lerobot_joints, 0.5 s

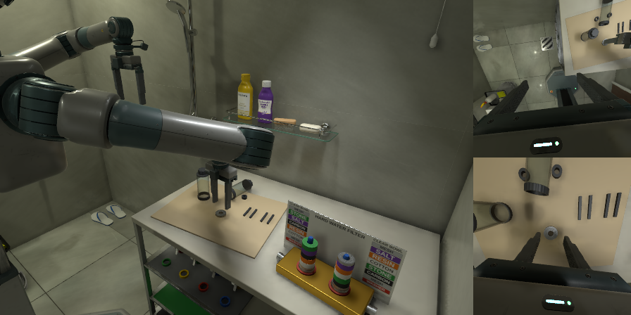R joints 71 49 -96 103 73 -73 64, 560 -291 68, 0 0 -100, -12 -99 0, 60. L joints 105 31 -81 116 -71 99 -92, 491 104 445, 0 0 -100, 0 -100 0, 128. Torso joints 821. Base. Camera -158 -860 678, 75 52 -41, 57 -82 1
{"right_j1.pos": 71.2, "right_j2.pos": 49.2, "right_j3.pos": -96.1, "right_j4.pos": 103.4, "right_j5.pos": 72.6, "right_j6.pos": -73.5, "right_j7.pos": 64.3, "right_grip.pos": 47, "left_j1.pos": 105.2, "left_j2.pos": 31.0, "left_j3.pos": -80.9, "left_j4.pos": 115.9, "left_j5.pos": -70.8, "left_j6.pos": 99.3, "left_j7.pos": -92.5, "left_grip.pos": 100, "t1.pos": 820.8, "forward.pos": 0.0, "left.pos": 0.0, "turn_left.pos": 0.0}

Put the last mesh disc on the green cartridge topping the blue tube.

{"right_j1.pos": 69.9, "right_j2.pos": 48.4, "right_j3.pos": -96.2, "right_j4.pos": 102.2, "right_j5.pos": 71.5, "right_j6.pos": -72.3, "right_j7.pos": 64.4, "right_grip.pos": 47, "left_j1.pos": 105.2, "left_j2.pos": 31.0, "left_j3.pos": -80.8, "left_j4.pos": 115.9, "left_j5.pos": -70.8, "left_j6.pos": 99.3, "left_j7.pos": -92.5, "left_grip.pos": 100, "t1.pos": 820.8, "forward.pos": 0.1, "left.pos": 0.0, "turn_left.pos": 0.0}
